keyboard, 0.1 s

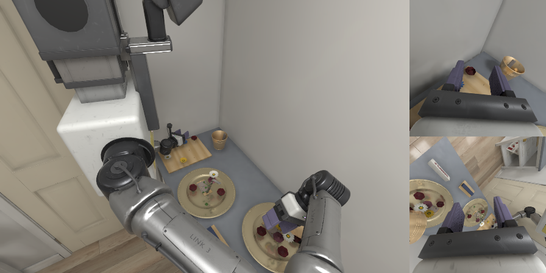R 206 566 265, -57 82 -11, -81 -58 -9, 60. L -141 818 973, 50 12 86, 86 -14 -48, 53. Base. Camera 975, 0 66 75, 100 0 0

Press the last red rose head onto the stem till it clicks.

L> d3 r3 w6 k1 q4
